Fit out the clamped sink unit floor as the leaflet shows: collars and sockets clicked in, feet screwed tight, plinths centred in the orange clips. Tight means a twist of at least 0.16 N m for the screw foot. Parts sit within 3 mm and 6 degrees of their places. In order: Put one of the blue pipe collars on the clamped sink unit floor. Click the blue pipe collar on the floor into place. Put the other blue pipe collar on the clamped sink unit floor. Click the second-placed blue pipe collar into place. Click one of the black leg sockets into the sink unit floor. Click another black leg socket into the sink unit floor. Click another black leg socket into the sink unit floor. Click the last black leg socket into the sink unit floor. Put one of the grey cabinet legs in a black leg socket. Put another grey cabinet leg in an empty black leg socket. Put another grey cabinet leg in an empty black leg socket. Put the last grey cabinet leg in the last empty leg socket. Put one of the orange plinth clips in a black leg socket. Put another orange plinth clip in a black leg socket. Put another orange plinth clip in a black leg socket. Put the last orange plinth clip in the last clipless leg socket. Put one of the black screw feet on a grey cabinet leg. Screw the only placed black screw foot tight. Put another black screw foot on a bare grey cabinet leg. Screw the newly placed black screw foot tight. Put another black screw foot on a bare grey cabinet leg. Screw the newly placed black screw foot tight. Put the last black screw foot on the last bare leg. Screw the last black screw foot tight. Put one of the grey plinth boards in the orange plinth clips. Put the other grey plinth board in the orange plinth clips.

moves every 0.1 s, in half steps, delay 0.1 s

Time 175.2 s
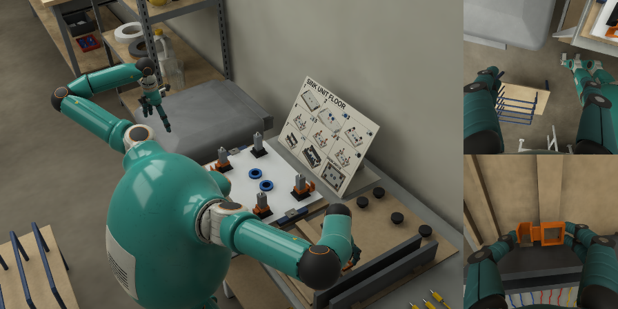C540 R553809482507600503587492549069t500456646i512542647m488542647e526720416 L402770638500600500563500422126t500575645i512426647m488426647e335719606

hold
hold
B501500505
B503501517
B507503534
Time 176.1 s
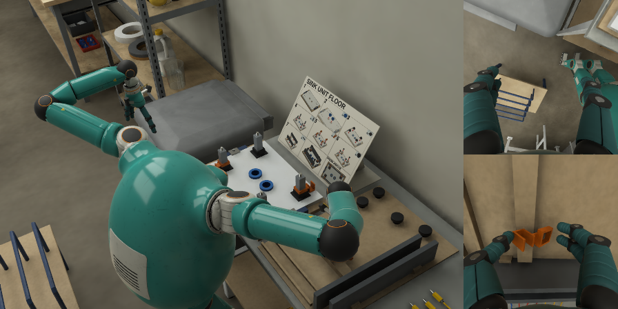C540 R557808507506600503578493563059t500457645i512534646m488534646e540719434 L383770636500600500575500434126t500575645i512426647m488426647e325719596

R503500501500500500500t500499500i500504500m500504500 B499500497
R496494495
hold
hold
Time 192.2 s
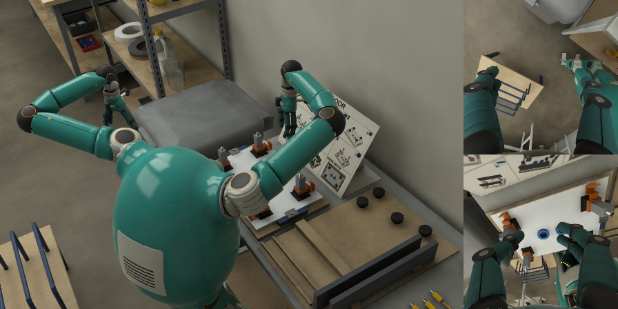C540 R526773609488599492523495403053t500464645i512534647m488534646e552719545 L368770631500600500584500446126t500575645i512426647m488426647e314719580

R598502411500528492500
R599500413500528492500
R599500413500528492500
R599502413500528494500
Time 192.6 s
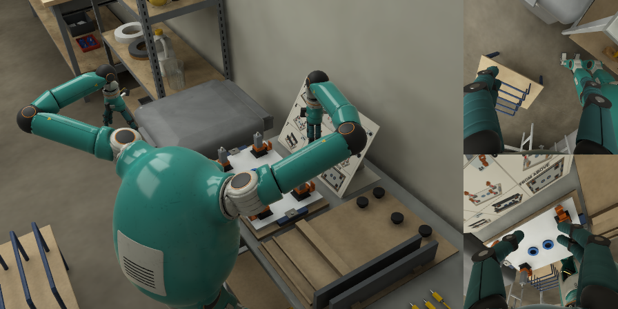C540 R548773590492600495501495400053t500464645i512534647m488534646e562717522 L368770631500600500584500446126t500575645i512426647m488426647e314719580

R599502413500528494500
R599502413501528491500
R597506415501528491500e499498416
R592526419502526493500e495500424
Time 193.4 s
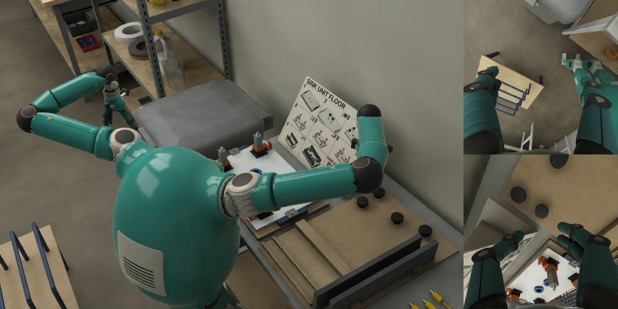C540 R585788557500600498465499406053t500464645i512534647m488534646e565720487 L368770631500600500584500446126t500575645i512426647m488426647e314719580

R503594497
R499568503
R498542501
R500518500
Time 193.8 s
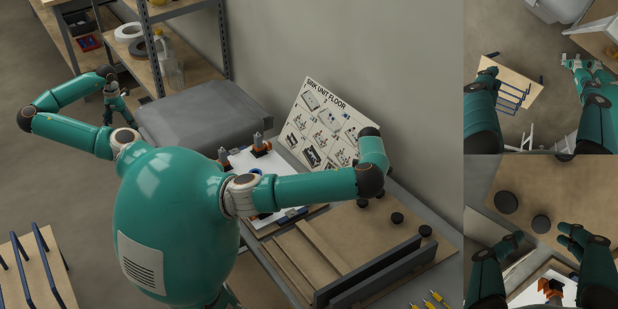C540 R586806556500600499464499407053t500464645i512534647m488534646e567726488 L368770631500600500584500446126t500575645i512426647m488426647e314719580

R500506500
hold
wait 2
R500508500
R500516500
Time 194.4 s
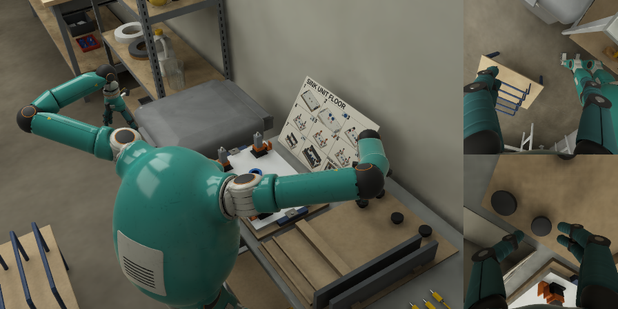C540 R586808556501600499464499407053t500464645i512534647m488534646e567727488 L368770631500600500584500446126t500575645i512426647m488426647e314719580

R500528500
R501534502
R498532501
R498522501
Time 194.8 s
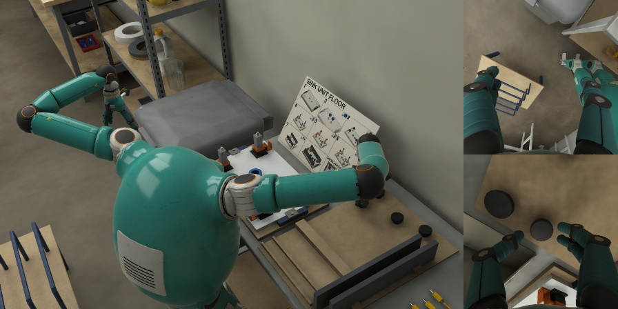C540 R586813556500600499464499407053t500464645i512534647m488534646e568729489 L368770631500600500584500446126t500575645i512426647m488426647e314719580

R500510500
hold
hold
Rt500504500i500496500m500496500
Rt500512500i500488500m500488500
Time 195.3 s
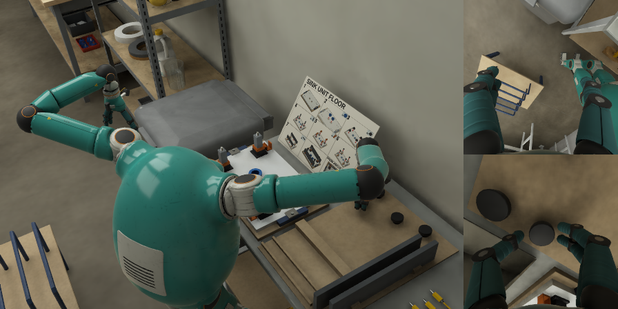C540 R586816556501600499464499407053t500464645i512534647m488534646e568730490 L368770631500600500584500446126t500575645i512426647m488426647e314719580

Rt500512500i500488500m500488500
Rt500502500i500499500m500499500
Rt500508498i500494499m500494499
Rt500515495i500489497m500489497
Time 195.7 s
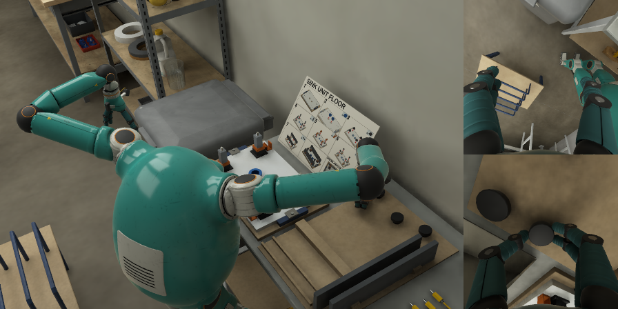C540 R586816556501600499464499407037t500472646i512527647m488527647e568730490 L368770631500600500584500446126t500575645i512426647m488426647e314719580

Rt500520493i500484495m500484495
Rt500518494
Rt500519493i500484495m500484495
Ri500485496
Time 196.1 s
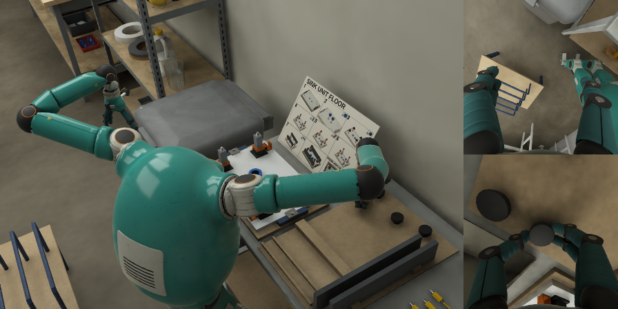C540 R586816556501600499464499407032t500475645i512524646m488525646e568730490 L368770631500600500584500446126t500575645i512426647m488426647e314719580

hold
R500498500
R500488500
R500470500
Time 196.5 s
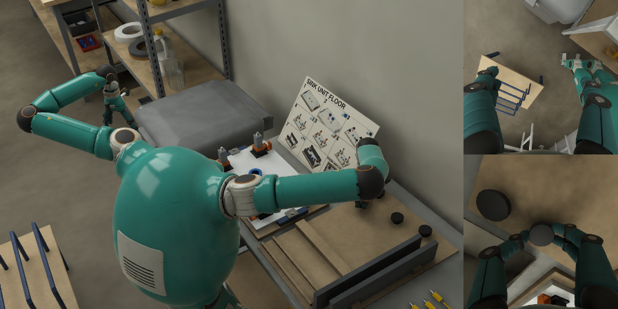C540 R586816556501600499464499407032t500475645i512524646m488525646e568730490 L368770631500600500584500446126t500575645i512426647m488426647e314719580

R500442500
R500416500e491468486
R500392500
R497380503
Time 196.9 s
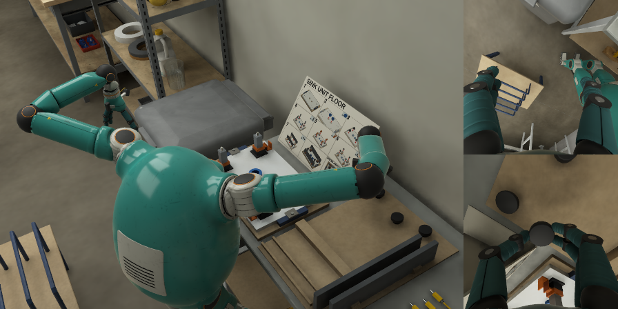C540 R586801556501600499464499407032t500475645i512524646m488525646e567726487 L368770631500600500584500446126t500575645i512426647m488426647e314719580

R485382513498496501500
R467398529498490501500
R438438555500482500500
R413478577500476500500e504488560
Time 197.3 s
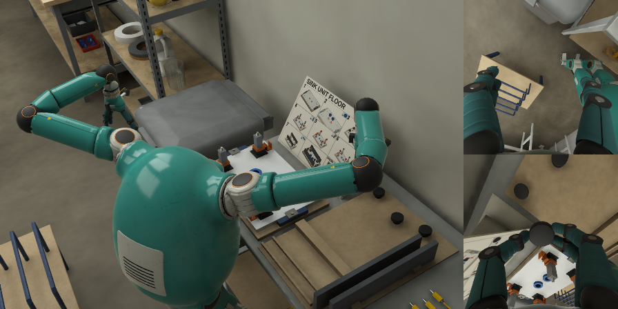C540 R581778561501600499469499405032t500475645i512524646m488525646e565720487 L368770631500600500584500446126t500575645i512426647m488426647e314719580

R403498587498474501500e503492579
R401502587499472503500e500494586
R401502587501472502500e494496590
R403502585501472502500e489498593
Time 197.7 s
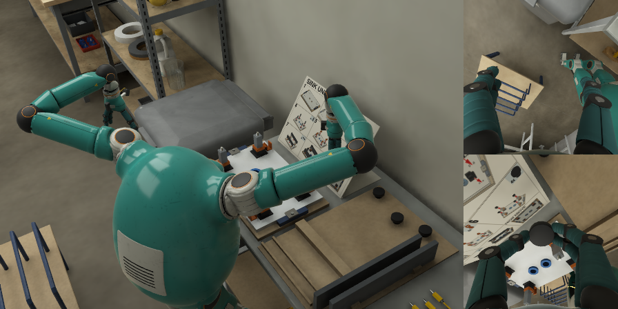C540 R560777579500600498489498401032t500475645i512524646m488525646e566718503 L368770631500600500584500446126t500575645i512426647m488426647e314719580

R403502587501472502500e482498598
R403500587500472500500
R401500587502472499500
R401500585503472501500
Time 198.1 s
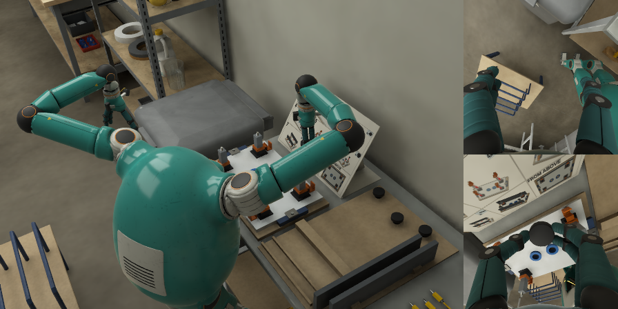C540 R539777598501600498510498401032t500475645i512524646m488525646e561717525 L368770631499600500584500446126t500575645i512426647m488426647e314719580

R403502585501472502500
R403502587501472502500
R403500587503472501500
R405500584502474499500e420502588
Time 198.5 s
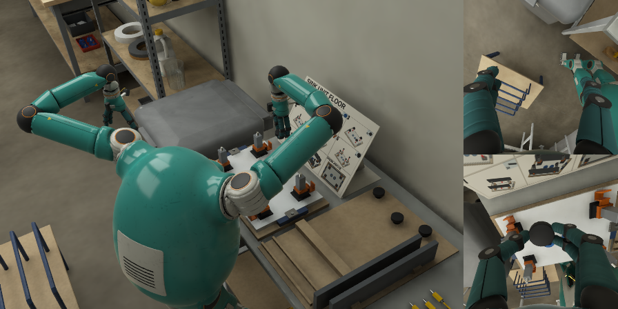C540 R517777617500600498531499405032t500475645i512524646m488525646e550719547 L368770631499600500584501446126t500575645i512426647m488426647e314719580

R414502575502476499500e421502575
R429504562502480499500
R456510539502486499500
R479516519
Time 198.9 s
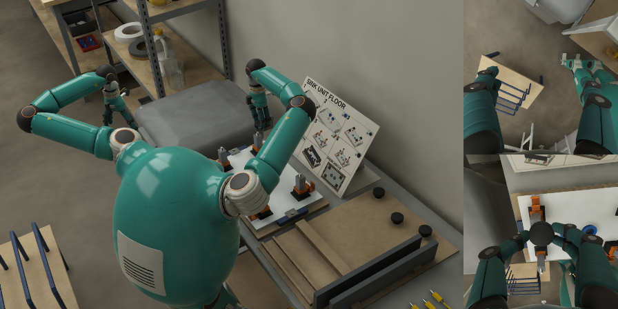C540 R500778631500600499546499411032t500475645i512524646m488525646e533720564 L368770631499600500584500446126t500575645i512426647m488426647e314719580

R494516506501498502500
R501510502
R500504500
R500502500502500499500
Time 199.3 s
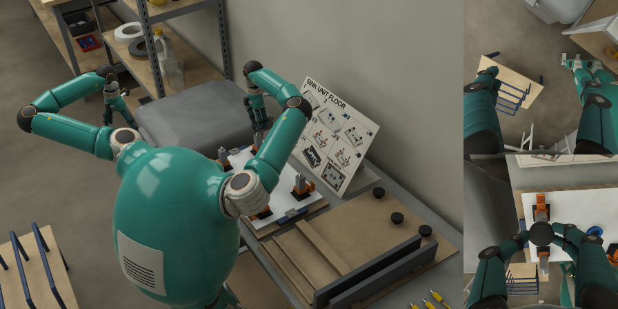C540 R498781633499600499548499412032t500475645i512524646m488525646e530722566 L368770631499600500584500446126t500575645i512426647m488426647e314719580

R500502500
hold
hold
R500506500
R501510497
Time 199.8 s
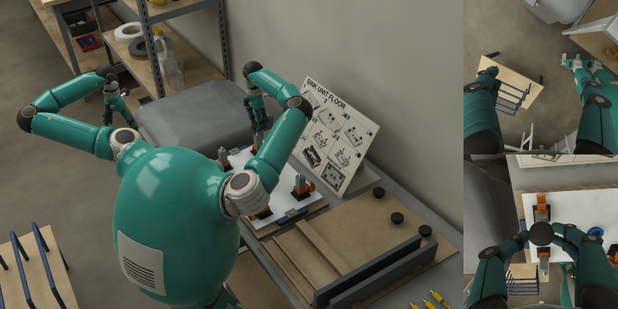C540 R498781633500600500548500412032t500475645i512524646m488525646e531722566 L368770631500600500584500446126t500575645i512426647m488426647e314719580

R501512497
R500510500
R500508500
R500508500
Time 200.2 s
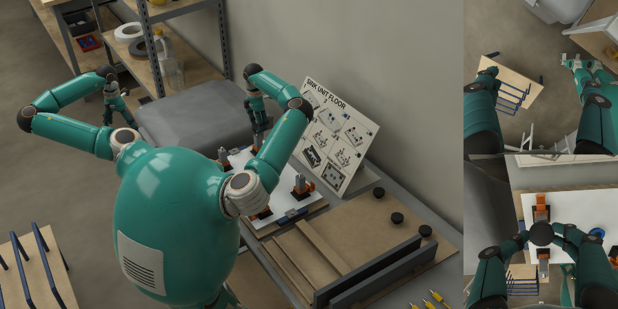C540 R498783633500600500548500412032t500475645i512524646m488525646e531723566 L368770631500600500584500446126t500575645i512426647m488426647e314719580

R500508500
R500508500
hold
hold
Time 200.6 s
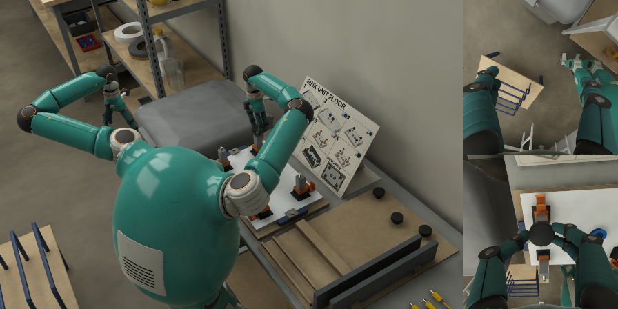C540 R498785633500600500548500412032t500475645i512524646m488525646e531724566 L368770631500600500584500446126t500575645i512426647m488426647e314719580

hold
R500504500
R500508500
hold
R500504500500508500500
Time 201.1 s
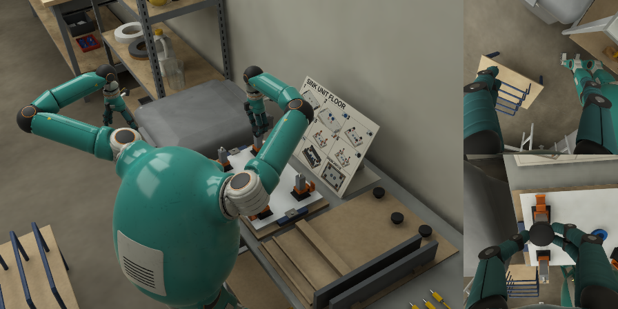C540 R498786633500600500548500412032t500475645i512524646m488525646e531724566 L368770631500600500584500446126t500575645i512426647m488426647e314719580

R501504502500544500500
R503504501500584500500
R502504499500606500500
R502504499500610500500
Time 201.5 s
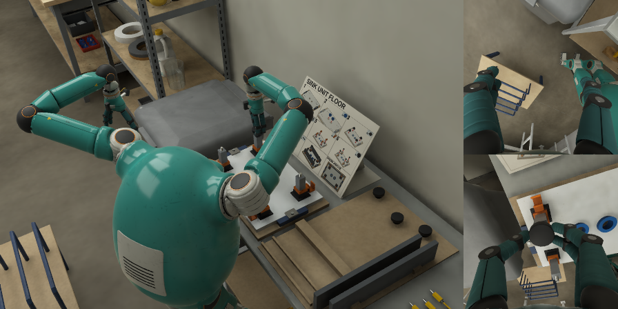C540 R498786633500600500518500402032t500475645i512524646m488525646e531724566 L368770631500600500584500446126t500575645i512426647m488426647e314719580

R500504500501610502500
R500504500501610502500
R502504499500610500500
R502504499500610500500
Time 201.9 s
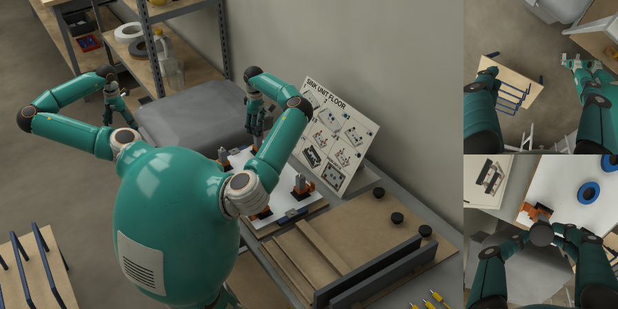C540 R498786633500600500441500419032t500475645i512524646m488525646e531722566 L368770631500600500584500446126t500575645i512426647m488426647e314719581

R502504499500610500500e493482498
R502504499500610500500
R500504500500610500500
R500504500500610500500t500518494i500485495
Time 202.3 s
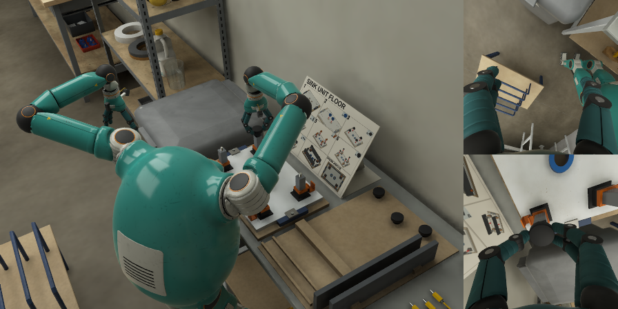C540 R499786632500600500401500488032t500475645i512524646m488525646e530718565 L368770631500600500584500446126t500575645i512426647m488426647e314719580

R500504500500608500500
R500504500501602502500t500514496i500488497m500488497
R500504500500566500500t500505499i500496499m500496499
Rt500499500i500501500m500501500
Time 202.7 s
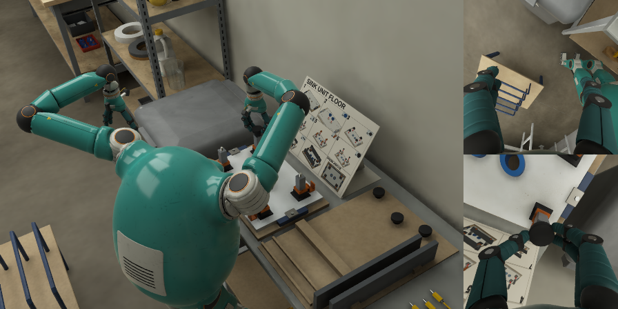C540 R499786632500600500421500562032t500475645i512524646m488525646e528715565 L368770631500600500584500446126t500575645i512426647m488426647e314719581

Rt500498500i500502500m500502500
Rt500497500i500503500m500503500
Rt500497500i500504500m500504500
Rt500497500i500504500
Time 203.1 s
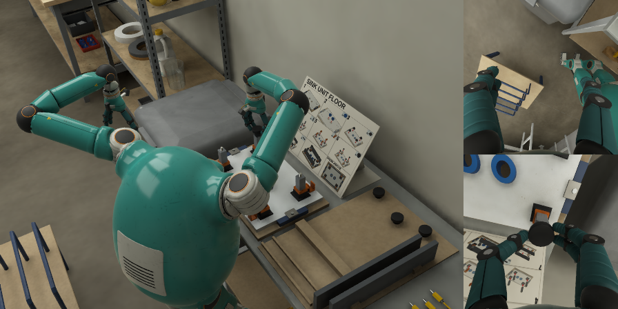C540 R499786632500600500428500570037t500472645i512527646m488527646e528715565 L368770631500600500584500446126t500575645i512426647m488426647e314719581

hold
Rt500498500i500502500m500502500
hold
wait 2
R500500500500452500500
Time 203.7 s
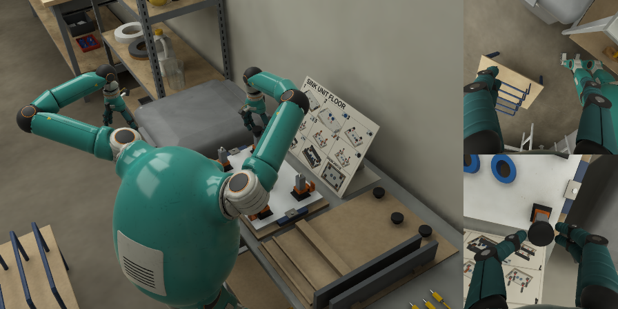C540 R499786632500600500428500570045t500468645i512531646m488531646e528715565 L368770631500600500584500446126t500575645i512426647m488426647e314719580

R502500499500402500500
R502500499500384500500
R502500499500382500500
R500502500500382500500
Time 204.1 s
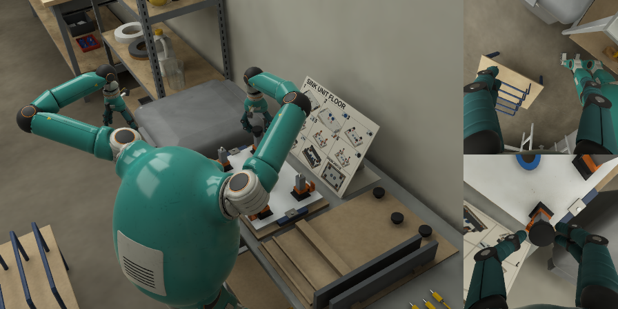C540 R499786632500600500402500519045t500468645i512531646m488531646e530717565 L368770631500600500584500446126t500575645i512426647m488426647e314719580

R501500502499382498500
R499500503499382498500
R498500501500382500500
R499500503502382499500
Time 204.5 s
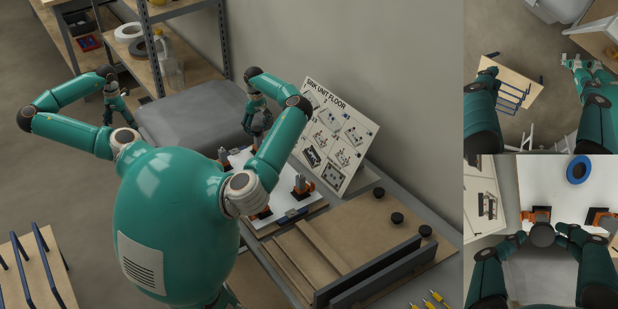C540 R499786632500600500430500428045t500468645i512531646m488531646e531722565 L368770631500600500584500446126t500575645i512426647m488426647e314719580

R501500502502382499500
R498500501499382498500
R498502501499382498500e501504502
R498500501500382500500
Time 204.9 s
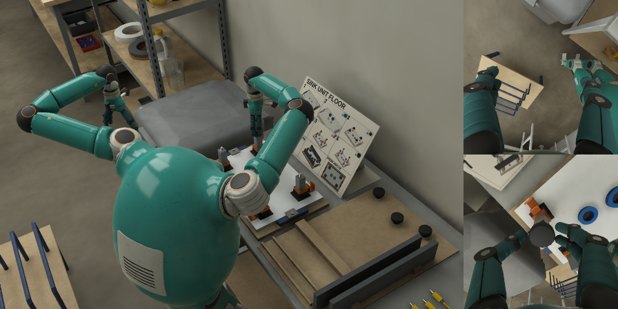C540 R499786633500600500500500400045t500468645i512531646m488531646e531724566 L368770631500600500584500446126t500575645i512426647m488426647e314719580

R499500498500382500500
R499498498502382499500
R497500499500384500500
R498500501499382498500
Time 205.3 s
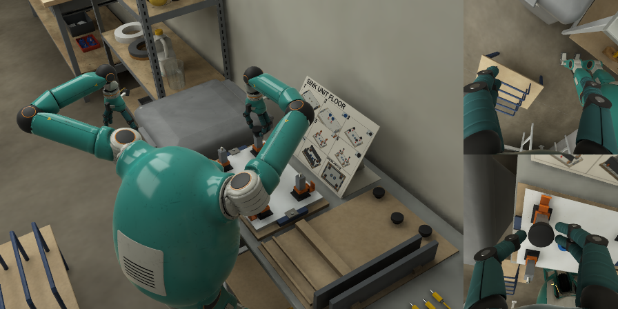C540 R498786633500600500584500446045t500468645i512531646m488531646e532726566 L368770631500600500584500446126t500575645i512426647m488426647e314719580

R497502499499382498500
R499500498500382500500
R499500498500382500500
R499500498500382500500
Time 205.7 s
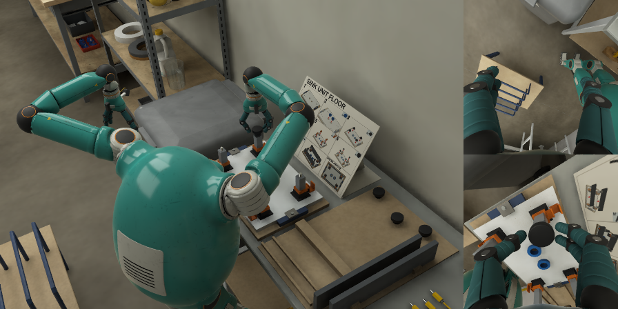C540 R498786632500600500598500520045t500468645i512531646m488531646e532728566 L368770631500600500584500446126t500575645i512426647m488426647e314719580

R499502498500382500500
R502500499500382500500
R502500499502382499500
R502500499502382499500
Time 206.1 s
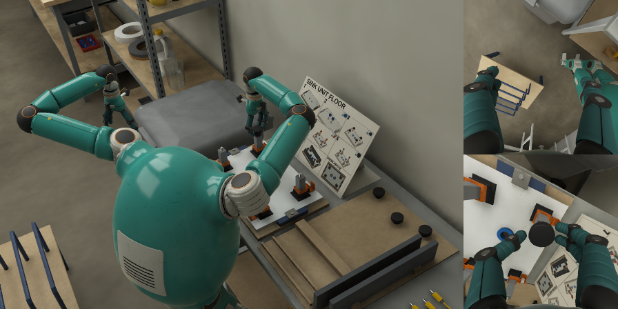C540 R498786632500600500547500588045t500468645i512531646m488531646e533730566 L368770631500600500584500446126t500575645i512426647m488426647e314719580

R502500499499390498500t500504500i500496500m500496500
R502500499499432498500m500490500
R500500500500476500500t500504500i500496500m500495500
Rt500504500i500496500m500496500
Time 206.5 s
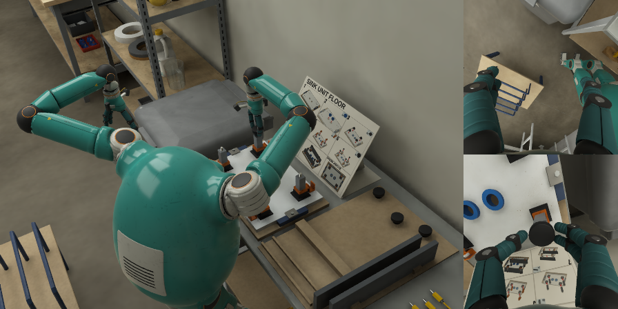C540 R499786632500600500474500597038t500471645i512528646m488526646e534731566 L368770631500600500584500446126t500575645i512426647m488426647e314719580

Rt500499500i500496500m500501500
Rt500499500i500496500
Rt500504499i500499499m500497499
Rt500511498i500496499m500493499
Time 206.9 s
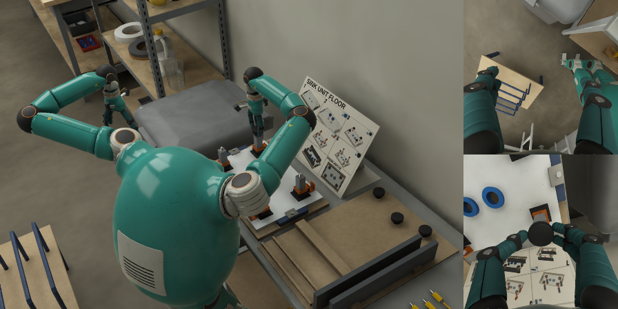C540 R499786632500600500474500597037t500471645i512525646m488526647e534731566 L368770631500600500584500446126t500575645i512426647m488426647e314719580

R500500500500508500500
R498500501500548500500t500510497i500494498m500492498e497490499
R498500501500594500500i500492498m500491497
R498500501501614502500t500510497i500491498m500489497
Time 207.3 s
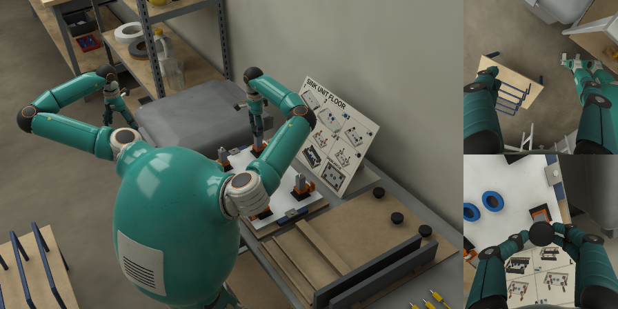C540 R498786632500600500489500599034t500474645i512526646m488525647e533731566 L368770631500600500584500446126t500575645i512426647m488426647e314719580

R498500501501618502500t500511497i500491498
R501500502498620501500t500513496i500490498m500489497
R501500502498620501500t500515496i500489498m500487497
R499500503501620502500i500489497
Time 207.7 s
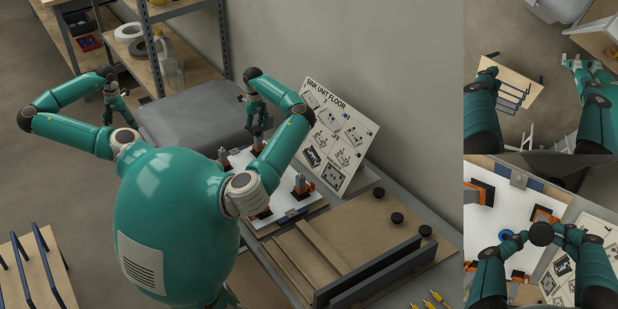C540 R498786632500600500569500572033t500474645i512525646m488524646e533729566 L368770631500600500584500446126t500575645i512426647m488426647e314719580

R499500503501618502500
R500500500500618500500t500515495
R500500500500620500500
R501500502500620500500e497484499
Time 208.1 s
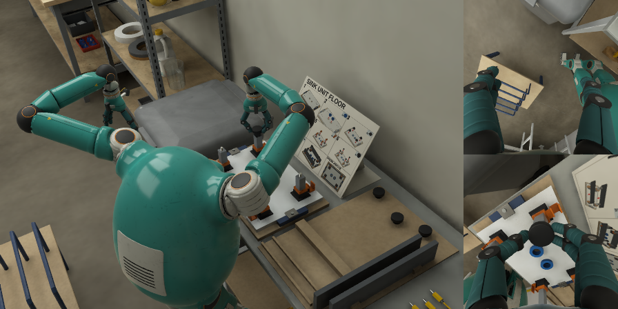C540 R498786632500600500600500492033t500474645i512524646m488524646e532728566 L368770631500600500584500446126t500575645i512426647m488426647e314719580

R501500502501618502500
R503500501501618502500
R503500501500620500500
R503500501500620500500
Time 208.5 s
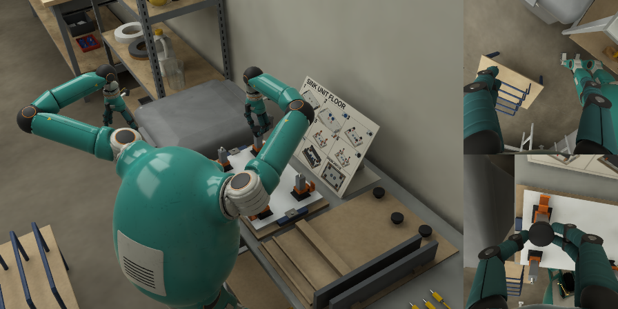C540 R498786633500600500556500417033t500474645i512524646m488524647e532725566 L368770631500600500584500446126t500575645i512426647m488426647e314719580

R502500499501620502500
R502500499501620502500
R502500499501618502500
R502500499500618500500
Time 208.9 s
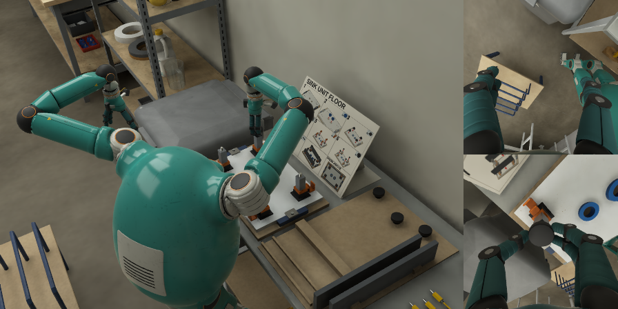C540 R499786633500600500460500408033t500474645i512524646m488524647e531722566 L368770631500600500584500446126t500575645i512426647m488426647e314719580

R502500499500620500500
R500500500500620500500e491480499
R500500500500618500500
R499500498501618502500
